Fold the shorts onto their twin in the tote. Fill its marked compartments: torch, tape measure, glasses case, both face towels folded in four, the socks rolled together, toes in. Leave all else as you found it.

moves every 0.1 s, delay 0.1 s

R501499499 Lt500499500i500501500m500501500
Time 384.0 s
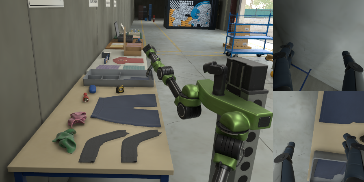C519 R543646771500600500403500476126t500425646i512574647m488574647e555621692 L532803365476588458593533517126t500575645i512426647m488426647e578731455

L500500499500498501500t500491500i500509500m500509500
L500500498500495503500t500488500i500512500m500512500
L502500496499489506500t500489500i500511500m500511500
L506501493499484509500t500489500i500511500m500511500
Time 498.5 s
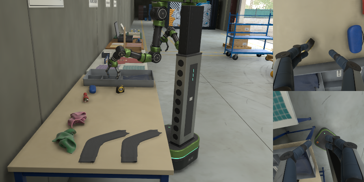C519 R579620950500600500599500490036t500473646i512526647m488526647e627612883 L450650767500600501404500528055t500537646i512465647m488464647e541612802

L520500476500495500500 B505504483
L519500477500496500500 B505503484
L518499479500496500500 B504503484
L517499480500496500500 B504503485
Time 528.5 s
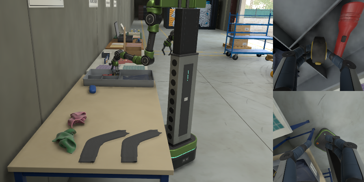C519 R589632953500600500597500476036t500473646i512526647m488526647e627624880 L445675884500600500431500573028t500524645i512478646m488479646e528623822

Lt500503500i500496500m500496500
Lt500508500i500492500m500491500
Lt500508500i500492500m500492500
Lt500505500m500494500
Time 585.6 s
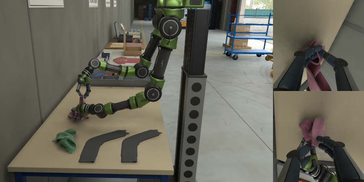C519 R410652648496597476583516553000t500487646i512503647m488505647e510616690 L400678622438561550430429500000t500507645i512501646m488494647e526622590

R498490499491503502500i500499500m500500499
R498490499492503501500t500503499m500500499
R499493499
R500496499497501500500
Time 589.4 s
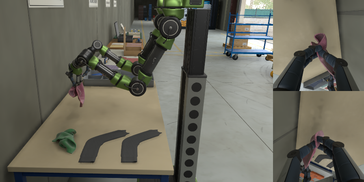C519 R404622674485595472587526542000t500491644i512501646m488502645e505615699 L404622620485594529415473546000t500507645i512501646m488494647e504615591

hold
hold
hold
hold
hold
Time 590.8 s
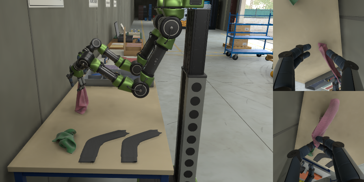C519 R404617666485595473584526548000t500491644i512501646m488502645e502613696 L408624611485594529415472546044t500531645i512470646m488469646e507616588

R499482470502494501500 L516505470
R499482470503494501500 L516506470
R499482470503494501500 L516506469
R499482470503494501500 L516506469
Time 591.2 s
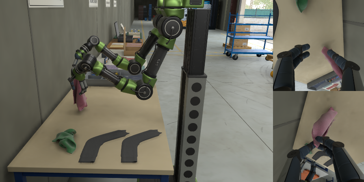C519 R402612656486596475580525554000t500491644i512501646m488502645e497610692 L412626601485594530415472546047t500533645i512469646m488469647e511618585

R500482470502494501500 L517506469
R500483470502494501500 L517506469
R500483470502494501500 L517506470
R499482471502494502500 L516506470
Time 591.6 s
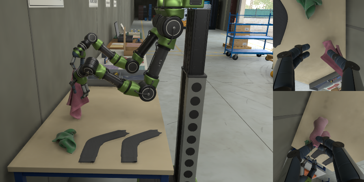C519 R401606646487596477576524560000t500491644i512501646m488501645e492606687 L417628590485594530415472546047t500533645i512469646m488469647e515619582

R500484474502495501500 L515505473
R500486478502495501500 L513504477
R500489483 L510503482
R500492488501497501500 L508502487
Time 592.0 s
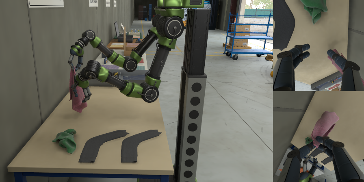C519 R401601638487597479572523565000t500491644i512501646m488501645e488602682 L421630581485594530415472546047t500533645i512469646m488469647e518620580

R501495493 L505501493
R501497497
hold
hold
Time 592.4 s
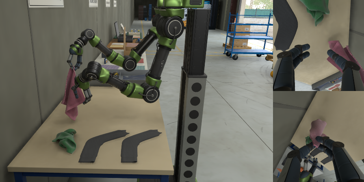C519 R400600635487597479571523567000t500491644i512501646m488501645e487601680 L422631578485594530415472546047t500533645i512469646m488469647e519620579

hold
hold
hold
hold
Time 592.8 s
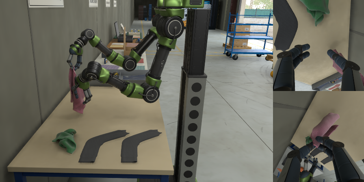C519 R400600635487597479571524567000t500491644i512501646m488501645e487601680 L422631578485594530415473546047t500533645i512469646m488469647e519620579

hold
hold
hold
hold
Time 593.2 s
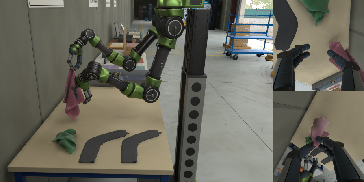C519 R400600635487597479571524567000t500491644i512501646m488501645e487601680 L422631578485594530415473546047t500533645i512469646m488469647e519620579

hold
hold
hold
hold
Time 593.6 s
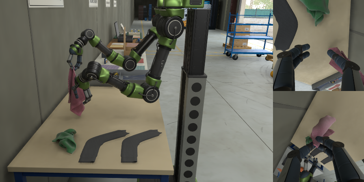C519 R400600635487597479571524567000t500491644i512501646m488501645e487601680 L422631578485594530415473546047t500533645i512469646m488469647e519620579

hold
hold
hold
hold
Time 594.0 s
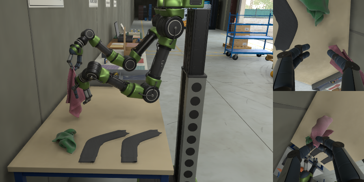C519 R400600635487597479571524567000t500491644i512501646m488501645e487601680 L422631578485594530415473546047t500533645i512469646m488469647e519620579

hold
hold
hold
hold
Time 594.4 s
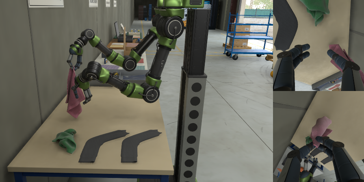C519 R400600635487597479571524567000t500491644i512501646m488501645e487601680 L422631578485594530415473546047t500533645i512469646m488469647e519620579

hold
hold
hold
hold
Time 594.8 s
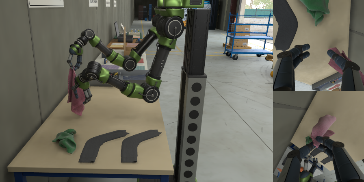C519 R400600635487597479571524567000t500491644i512501646m488501645e487601680 L422631578485594530415473546047t500533645i512469646m488469647e519620579

hold
hold
hold
hold
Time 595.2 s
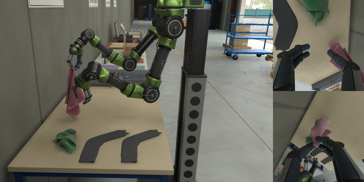C519 R400600635487597479571524567000t500491644i512501646m488501645e487601680 L422631578485594530415473546047t500533645i512469646m488469647e519620579

hold
hold
hold
hold
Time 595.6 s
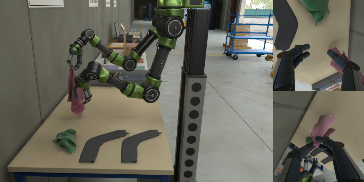C519 R400600635487597479571524567000t500491644i512501646m488501645e487601680 L422631578485594530415473546047t500533645i512469646m488469647e519620579

hold
hold
hold
hold
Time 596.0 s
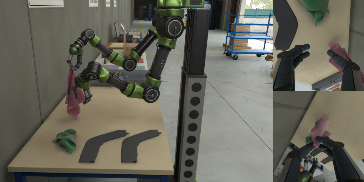C519 R400600635487597479571524567000t500491644i512501646m488501645e487601680 L422631578485594530415473546047t500533645i512469646m488469647e519620579

hold
hold
hold
hold
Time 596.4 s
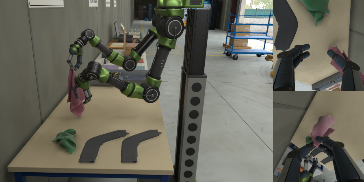C519 R400600635487597479571524567000t500491644i512501646m488501645e487601680 L422631578485594530415473546047t500533645i512469646m488469647e519620579

hold
hold
hold
hold
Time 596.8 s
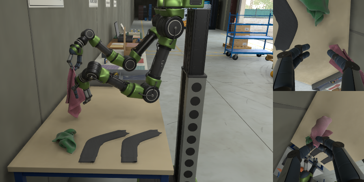C519 R400600635487597479571524567000t500491644i512501646m488501645e487601680 L422631578485594530415473546047t500533645i512469646m488469647e519620579

hold
hold
hold
hold
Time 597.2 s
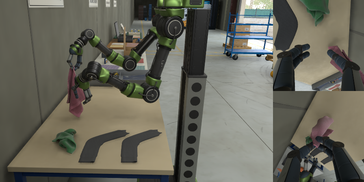C519 R400600635487597479571524567000t500491644i512501646m488501645e487601680 L422631578485594530415473546047t500533645i512469646m488469647e519620579

hold
hold
hold
hold
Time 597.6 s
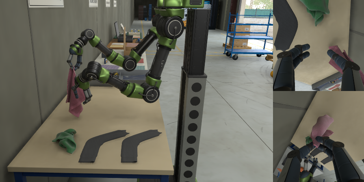C519 R400600635487597479571524567000t500491644i512501646m488501645e487601680 L422631578485594530415473546047t500533645i512469646m488469647e519620579

hold
hold
hold
hold
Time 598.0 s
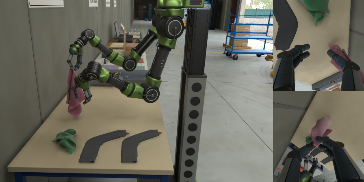C519 R400600635487597479571524567000t500491644i512501646m488501645e487601680 L422631578485594530415473546047t500533645i512469646m488469647e519620579

hold
hold
hold
hold
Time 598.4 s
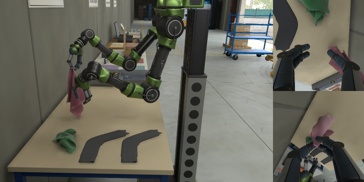C519 R400600635487597479571524567000t500491644i512501646m488501645e487601680 L422631578485594530415473546047t500533645i512469646m488469647e519620579

hold
R502502502500499500500 L502500502
R502505504499498501500 L502501503
R503511506499497501500 L503502505
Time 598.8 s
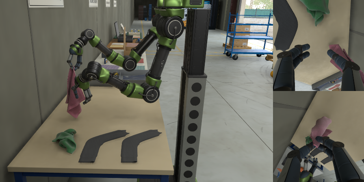C519 R400601635487597479570523567000t500491644i512501646m488501645e487601680 L422631578485594530415473546047t500533645i512469646m488469647e519620580

R504515508498496502500 L504502506499501500500
R505520511498494502500 L505503508
R506524513497493503500 L505504509499501500500
R506526515497492503500 L506505511499501500500
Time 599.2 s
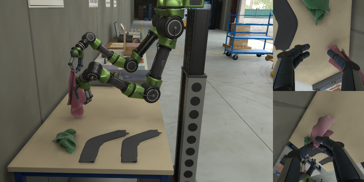C519 R401606637487596477566526570000t500491644i512501646m488501645e490603682 L423632580486595529416473547047t500533645i512469646m488469647e520620580

R507528517497492504500 L506506512499501500500
R507529518497492503500 L507507513499502500500
R508530521498493503500 L508508514499502500500
R509531523498494502500 L509509516498502500500
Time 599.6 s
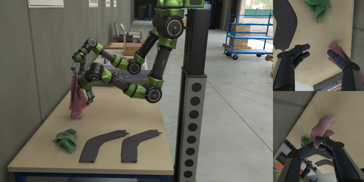C519 R403615642485595473559531575000t500491644i512501646m488501645e495608687 L425635583486595528416473548047t500533645i512469646m488469647e523621582

R510532526498495502500 L509510517498502500500
R511532528498495502500 L510510519498502500500
R511532529498495502500 L510510518499503500500
R511531530499495502500 L510510519499503500500
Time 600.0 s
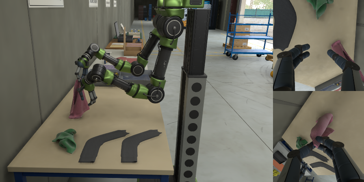C519 R407626650485594470553534578000t500491644i512501646m488501645e502613692 L428638589487596526418475551047t500533645i512469646m488469647e527622584

R512530530499495502500 L510511519499503500500
R512529531499495502500 L510511519498502500500
R512529531498495502500 L511512520498502500500
R512529531498495502500 L511512520498502500500
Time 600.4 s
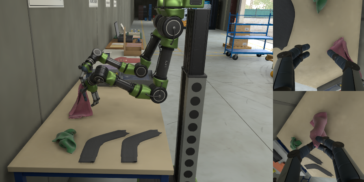C519 R410636660484593467548536580000t500491644i512501646m488501645e509617697 L431642595488596525419475554047t500533645i512469646m488469647e531623586

R512529531498496502500 L511512520499502500500
R511528531499496501500 L511512520499503500500
R511527530499497501500 L511512520499503501500
R511526529500497501500 L510512520498503501500
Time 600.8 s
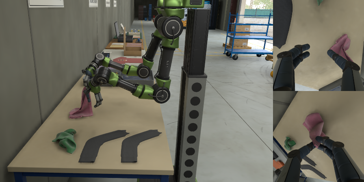C519 R414645670484592465543539581000t500491644i512501646m488501645e515619700 L435646601488596524421476556047t500533645i512469646m488469647e536624588

R512526529 L510512520498503500500
R512526530500498501500 L511512520498503500500
R511525530499498501500 L511512521
R511525530 L512512521498502500500
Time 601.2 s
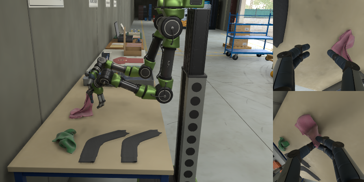C519 R418654679484592464541540582000t500491644i512501646m488501645e519620702 L438650607489597522423477559047t500533645i512469646m488469647e541624588

R511525530499498501500 L512513521498502500500
R511525530500498501500 L512513521498503500500
R511524530500498501500 L512513521498503500500
R511524531500498500500 L511513522499503500500
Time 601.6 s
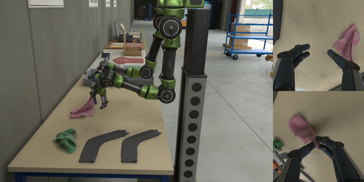C519 R422662689483591463539541583000t500491644i512501646m488501645e522621704 L442654614489597520424479562047t500533645i512469646m488469647e545624589

R511523530500498500500 L511513522499503500500
R511521528499498501500 L511512520499503500500
R509518524499498501500 L510511517
R508513519 L508508513499501500500
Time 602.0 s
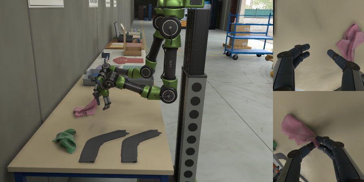C519 R426670699483591461536542583000t500491644i512501646m488501645e523621707 L446659621490598519426480565047t500533645i512469646m488469647e548624588

R505509514 L506506510499501500500
R504505508
hold
hold
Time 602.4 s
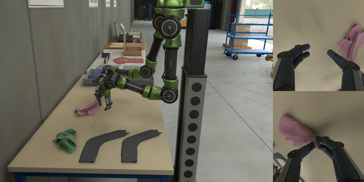C519 R427673703484591461536543583000t500491644i512501646m488501645e523621708 L448661624490598518427481566047t500533645i512469646m488469647e550624588

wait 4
L501500499
hold
hold
L499500503t500495500i500505500m500505500
L496501507
L491502512499500500500t500495500i500505500m500505500
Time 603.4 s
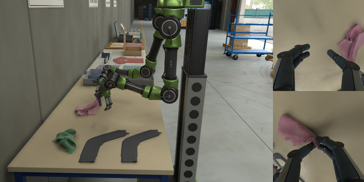C519 R427673703484591461536542583000t500491644i512501646m488501645e523621708 L448661624490598518427481566045t500532645i512470646m488470647e550624588

L488504516498500499500
R500500499 L483506521497500499500t500490497i500507498m500508498
L481509524497500499500t500497500i500502500m500502500
L478511526496500499500t500501501i500499501m500499501
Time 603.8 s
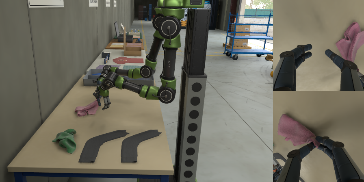C519 R427673703484591461536542583000t500491644i512501646m488501645e523621708 L444662629491598516427483566032t500525645i512476646m488476646e545624589

L479514526496500499500m500497501
L479516526496500498500
L480519525496500498500
L481521523496500498500
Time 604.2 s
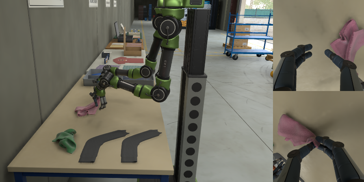C519 R427674703484591461536542583000t500491644i512501646m488501645e523621708 L437667638493599511427487567033t500525646i512475647m488475647e536624592

L482523521496500499500
L483524519496500499500
L485524517496500499500
L489521512
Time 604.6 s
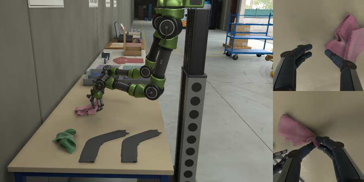C519 R427674703484591461536542583000t500491644i512501646m488501645e523621708 L431674645495600507427492567034t500526646i512475647m488475647e527622596

L493516508
L495513504
L497512503
L498510502
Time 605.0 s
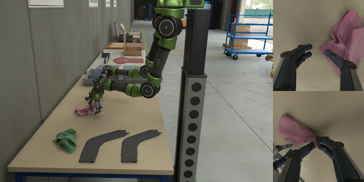C519 R427674703484591461536542583000t500491644i512501646m488501645e523621708 L428681649496600504426494568034t500526646i512475647m488475647e522621599

L498509502
L499506501
L500505501
L501503500
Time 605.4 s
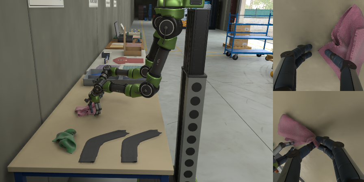C519 R427674703484591461536542583000t500491644i512501646m488501645e523621708 L427684650495600504426494567034t500526646i512475647m488475647e521620600

hold
Li500501500
Lt500501500
R501499500
hold
L501501499
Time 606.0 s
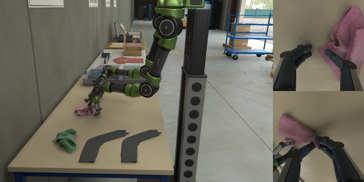C519 R427674703484591461536542583000t500491644i512501646m488501645e523621708 L427684650495600504426494567034t500526646i512475647m488475646e520620600

L501498499i500501500
L499496502
L496496506
L495498508
L497503506
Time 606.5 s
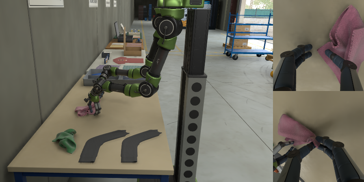C519 R427674703484591461536542583000t500491644i512501646m488501645e523621708 L426684651495600504426494567034t500526646i512475647m488475647e520620600

L499505502
L500504500
hold
Li500499500
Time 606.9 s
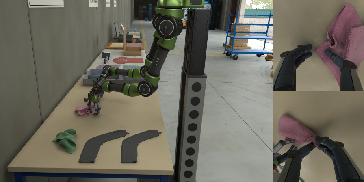C519 R428673703484591461536542583000t500491644i512501646m488501645e523621708 L425684652495600504426494567034t500526646i512475646m488475646e518619601

hold
hold
L500503500501501501500t500495500i500504500m500505500
L500503500502500502500
L499502501503500503500t500495500i500504500
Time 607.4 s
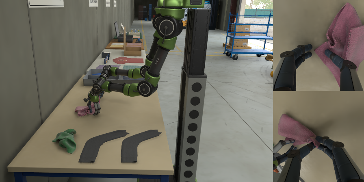C519 R427674703484591461536542583000t500491644i512501646m488501645e523621708 L425684653495600504427493568031t500524646i512477646m488476646e518619601

L499502501503500503500t500495500i500504501m500504501
L499502501503500503500t500495500i500504501m500504501
L499502501503500504500t500495500i500504501m500504501
L499502502503500504500t500495500i500505500m500505500
